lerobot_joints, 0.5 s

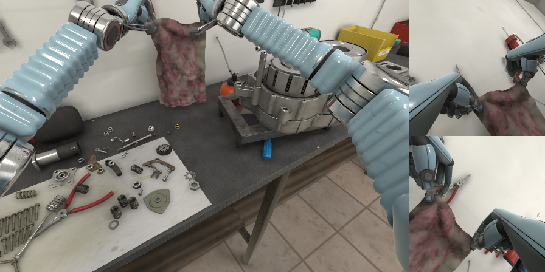R joints 73 55 -43 76 20 -42 49, 807 -253 1200, 57 -12 -81, 82 2 58, 0, tips 17 75 126, 19 89 127, 7 69 67, -9 65 58, -22 62 51. L joints 83 19 -36 53 32 -28 37, 809 -99 1200, 45 -42 -79, -78 24 -58, 0, tips 17 -82 125, 17 -97 128, 6 -58 80, -9 -58 63, -21 -61 52. Torso joints 392. Head -19 41. Camera 126 -27 1357, 71 -24 -66, -32 -95 0
{"right_j1.pos": 72.7, "right_j2.pos": 54.8, "right_j3.pos": -43.0, "right_j4.pos": 75.7, "right_j5.pos": 19.7, "right_j6.pos": -42.3, "right_j7.pos": 48.8, "right_grip.pos": 0, "right_thumb_x.pos": 17.0, "right_thumb_y.pos": 74.6, "right_thumb_z.pos": 126.2, "right_index_x.pos": 19.1, "right_index_y.pos": 88.9, "right_index_z.pos": 126.6, "right_middle_x.pos": 6.8, "right_middle_y.pos": 68.7, "right_middle_z.pos": 67.3, "right_ring_x.pos": -9.4, "right_ring_y.pos": 64.5, "right_ring_z.pos": 57.9, "right_little_x.pos": -21.9, "right_little_y.pos": 62.4, "right_little_z.pos": 50.6, "left_j1.pos": 83.1, "left_j2.pos": 19.3, "left_j3.pos": -36.3, "left_j4.pos": 52.9, "left_j5.pos": 31.8, "left_j6.pos": -28.4, "left_j7.pos": 37.3, "left_grip.pos": 0, "left_thumb_x.pos": 17.1, "left_thumb_y.pos": -82.2, "left_thumb_z.pos": 125.4, "left_index_x.pos": 17.4, "left_index_y.pos": -96.8, "left_index_z.pos": 128.1, "left_middle_x.pos": 5.6, "left_middle_y.pos": -58.4, "left_middle_z.pos": 80.1, "left_ring_x.pos": -9.5, "left_ring_y.pos": -57.6, "left_ring_z.pos": 63.2, "left_little_x.pos": -21.1, "left_little_y.pos": -61.2, "left_little_z.pos": 52.4, "t1.pos": 391.9, "pan.pos": -18.6, "tilt.pos": 41.3}

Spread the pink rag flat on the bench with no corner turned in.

{"right_j1.pos": 72.9, "right_j2.pos": 54.7, "right_j3.pos": -46.9, "right_j4.pos": 77.5, "right_j5.pos": 15.7, "right_j6.pos": -50.4, "right_j7.pos": 50.1, "right_grip.pos": 0, "right_thumb_x.pos": 17.9, "right_thumb_y.pos": 92.3, "right_thumb_z.pos": 118.8, "right_index_x.pos": 22.2, "right_index_y.pos": 69.2, "right_index_z.pos": 118.1, "right_middle_x.pos": 6.9, "right_middle_y.pos": 68.2, "right_middle_z.pos": 66.4, "right_ring_x.pos": -9.6, "right_ring_y.pos": 64.9, "right_ring_z.pos": 57.8, "right_little_x.pos": -20.9, "right_little_y.pos": 62.1, "right_little_z.pos": 51.1, "left_j1.pos": 82.4, "left_j2.pos": 18.2, "left_j3.pos": -38.0, "left_j4.pos": 50.1, "left_j5.pos": 38.8, "left_j6.pos": -26.1, "left_j7.pos": 33.6, "left_grip.pos": 0, "left_thumb_x.pos": 19.4, "left_thumb_y.pos": -102.3, "left_thumb_z.pos": 116.4, "left_index_x.pos": 22.4, "left_index_y.pos": -73.0, "left_index_z.pos": 118.5, "left_middle_x.pos": 6.4, "left_middle_y.pos": -58.1, "left_middle_z.pos": 75.0, "left_ring_x.pos": -9.9, "left_ring_y.pos": -57.6, "left_ring_z.pos": 62.8, "left_little_x.pos": -20.7, "left_little_y.pos": -60.9, "left_little_z.pos": 52.7, "t1.pos": 391.0, "pan.pos": -18.6, "tilt.pos": 41.3}
